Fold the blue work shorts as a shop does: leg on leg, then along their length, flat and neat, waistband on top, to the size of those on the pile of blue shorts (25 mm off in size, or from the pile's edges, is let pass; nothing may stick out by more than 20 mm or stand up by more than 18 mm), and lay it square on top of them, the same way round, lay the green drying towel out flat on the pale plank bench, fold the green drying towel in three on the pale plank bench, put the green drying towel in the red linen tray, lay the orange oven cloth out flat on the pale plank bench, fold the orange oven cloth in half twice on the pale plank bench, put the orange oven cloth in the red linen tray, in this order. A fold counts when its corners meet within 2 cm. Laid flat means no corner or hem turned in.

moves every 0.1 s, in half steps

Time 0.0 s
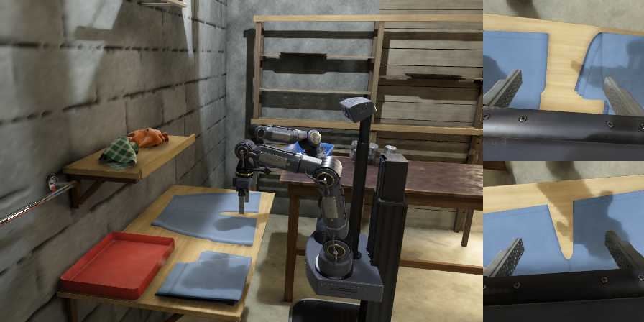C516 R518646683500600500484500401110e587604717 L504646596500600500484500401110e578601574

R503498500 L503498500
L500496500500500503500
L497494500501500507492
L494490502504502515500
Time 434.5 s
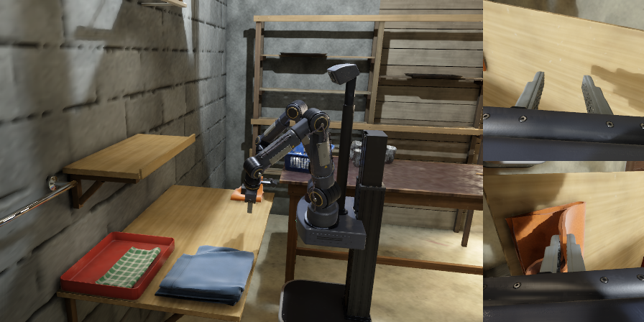C516 R527671754492580440489439421008e573571749 L512664639497590543487542410050e575565629

R499472476512500498500
R497472474510500500500
R497474474512500498500e529488469
R498474471512500498500
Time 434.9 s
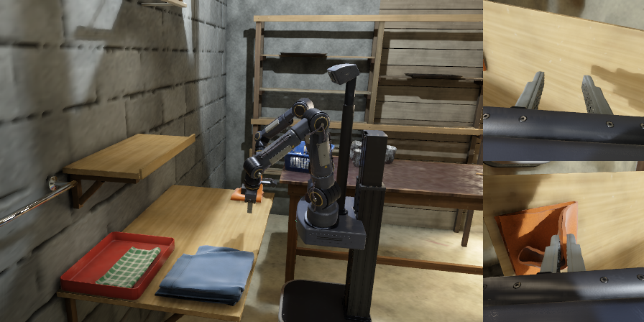C516 R526665749493584447489446417008e580567744 L512664639497590543487542410050e575565629

R499476470512500498500
R498478468512500498500
R496482470513500497500
R497490467513500497500
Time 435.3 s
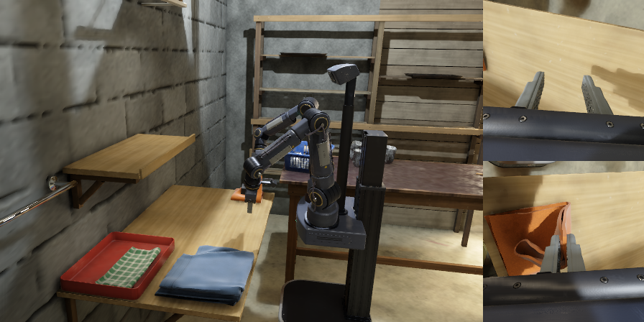C516 R525661742494589455488455412008e586566738 L512664639497590543487542410050e575565629

R498496466512500498500
R498502468510500500500
R499502473507500499500e504502466
R498504478507500499500e500504472
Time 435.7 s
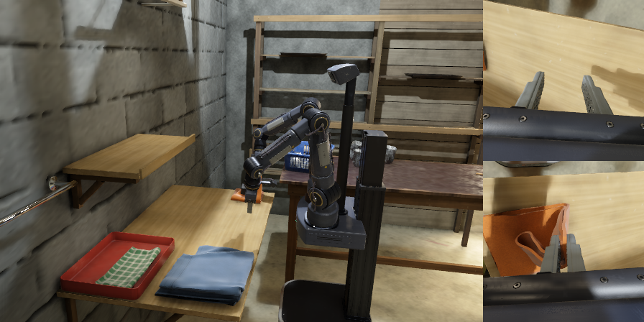C516 R524661736495592461487461409008e588566732 L512664639497590543487542410050e575565629

R500502484e499504480
R501502492e501502492
Re500500497
hold
hold
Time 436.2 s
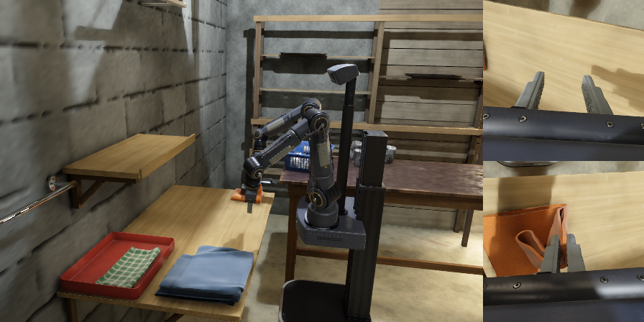C516 R524662734495593462487462408008e588566729 L512664639497590543487542410050e575565629

hold
hold
hold
R505498509
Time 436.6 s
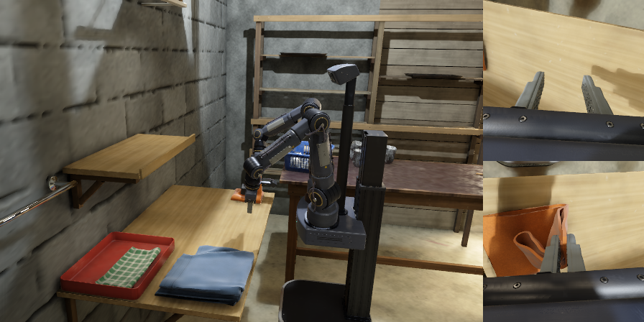C516 R524662734495593462488462408008e588566730 L512664639497590543487542410050e575565629

R508496519496500501500
R511496530491500502500
R511496537488500502500
R510502538488500502500
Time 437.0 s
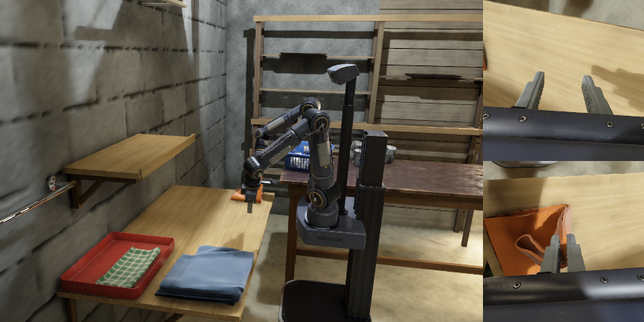C516 R526661740494590457488456411008e588565735 L512664639497590543487542410050e575565629

R510508535487500503500
R511516533486500501500
R509522531486500501500
R508526529484500502500
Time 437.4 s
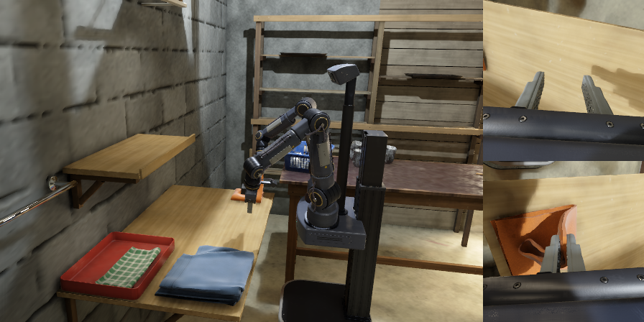C516 R527665747493585448489447416008e583566743 L512664639497590543487542410050e575565629

R508528529484500502500
R507530528487500503500
R507530525488500502500e458520521
R507524518488500502500e462518517
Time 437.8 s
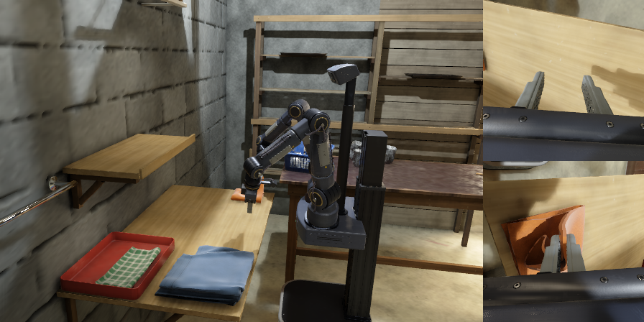C516 R528671752492580441489440421008e575570749 L512664639497590543487542410050e575565629

R506518513491500502500
R503508508
hold
hold
R502502503498500501500
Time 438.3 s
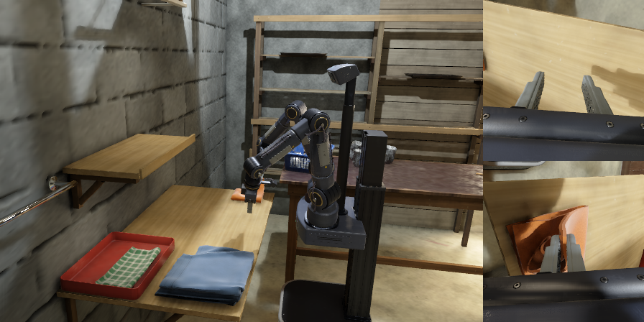C516 R529673753492578438490437423008e572572751 L512664639497590543487542410050e575565629

R502508506496500501500
R502514509494500499500
R503518510494502499500
R503518510494500502500
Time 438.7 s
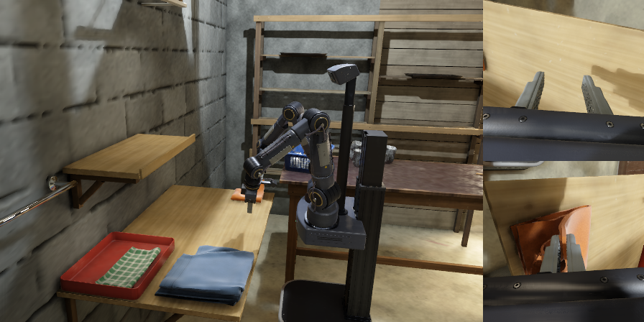C516 R529676755492576435489435425008e569574753 L512664639497590543487542410050e575565629

R503518510492500503500
R503520510493500501500
R505520509493500501500
R502520509493500501500
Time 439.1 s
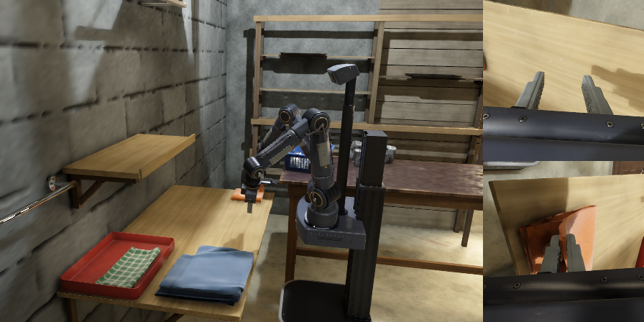C516 R529680757491572432490431428008e564577757 L512664639497590543487542410050e575565629

R502520509491500502500
R503520508491500502500
R502520506494500502500
R501516504496500501500
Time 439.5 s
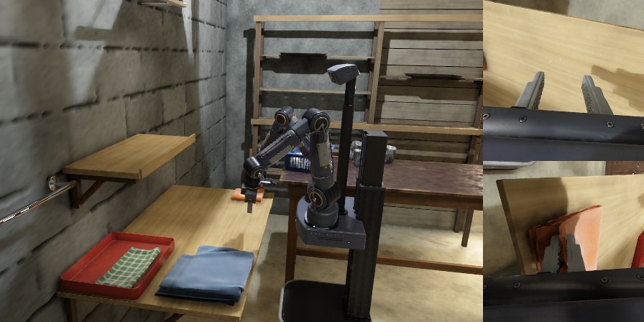C516 R529684759490568428491427432008e559582761 L512664639497590543487542410050e575565629

R502512503496500501500
hold
hold
hold
R502498499500500500510
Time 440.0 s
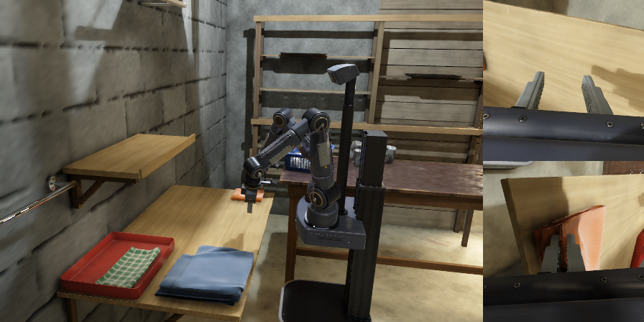C516 R529686759490567426491426434008e558583762 L512664639497590543487542410050e575565629

R502500499500500500508
hold
hold
R502496499500500500508
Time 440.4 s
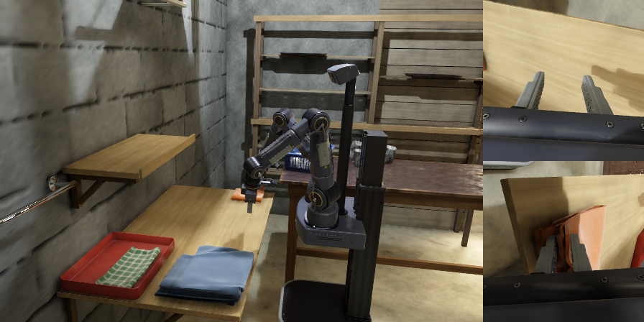C516 R529686759490567426491426434017e558583762 L512664639497590543487542410050e575565629

R500492497e498498491
R499490493500500500519
R501490492
R501490492
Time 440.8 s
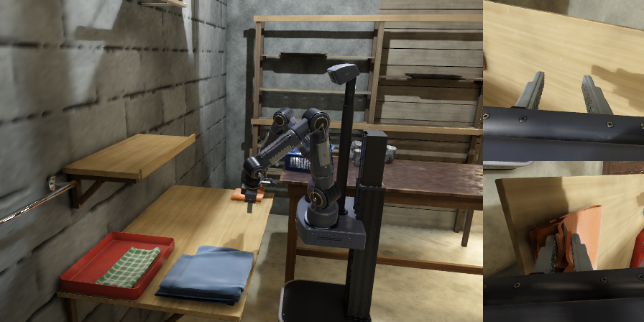C516 R529685758490567426491426434027e558582761 L512664639497590543487542410050e575565629

R501490492
hold
R500496497
hold
hold
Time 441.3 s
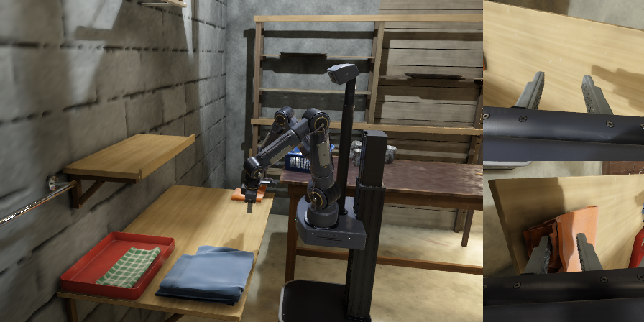C516 R529683757490567426491426434035e559581760 L512664639497590543487542410050e575565629

hold
R504498505497500500500
R504498512496500501503
R505500522493500501500
R506500526491500502505
